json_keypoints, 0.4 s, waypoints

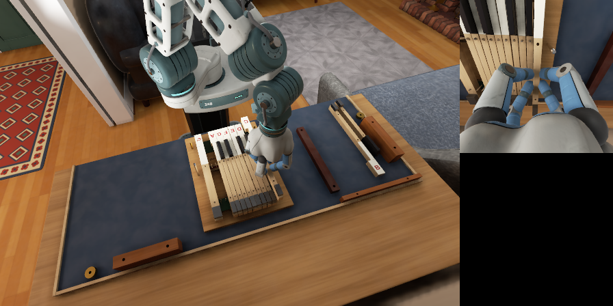R 469 84 86, 0 0 -100, 69 72 0, 16, tips 0 -18 156, 19 0 157, 0 17 157, -19 0 157. Base. Camera 751 -75 621, -55 11 -83, 29 96 -6
{"arm": {"points": [468.9, 83.7, 206.4, 456.6, 70.9, 86.4, 481.2, 96.6, 86.4], "thumb": [0.0, -17.5, 156.3], "index": [18.6, 0.0, 157.1], "middle": [0.0, 17.1, 156.9], "ring": [-19.1, 0.0, 156.8]}, "base": [0.0, 0.0, 0.000]}

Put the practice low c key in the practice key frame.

{"arm": {"points": [469.0, 83.7, 197.1, 461.7, 76.3, 77.1, 476.2, 91.4, 77.1], "thumb": [0.0, -0.5, 146.4], "index": [-10.1, 0.0, 139.5], "middle": [0.0, -11.8, 138.0], "ring": [8.6, 0.0, 140.5]}}
